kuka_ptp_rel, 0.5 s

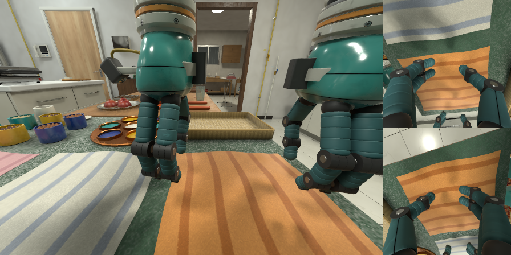R joints 113 71 -89 140 89 -75 -75, 339 -156 63, 1 -1 -100, -98 21 -1, 45, tips 0 -32 145, 12 30 146, -12 30 146. L joints 137 44 -107 124 -79 58 88, 351 25 68, -1 0 -100, 98 -22 -1, 44, tips 0 31 145, 12 -30 146, -12 -30 146. Torso joints 396. Base. Head 0 22. Camera 190 0 179, 93 0 -38, 0 -100 0

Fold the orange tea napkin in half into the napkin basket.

R: PTP_REL {A1 -2.11, A2 0.23, A3 -1.01, A4 0.30, A5 -2.92, A6 0.83, A7 -10.60}
R: GRIP(45.1)
L: PTP_REL {A1 -0.63, A2 -6.80, A3 -0.44, A4 -1.14, A5 -2.91, A6 -2.29, A7 17.13}
L: GRIP(44.3)
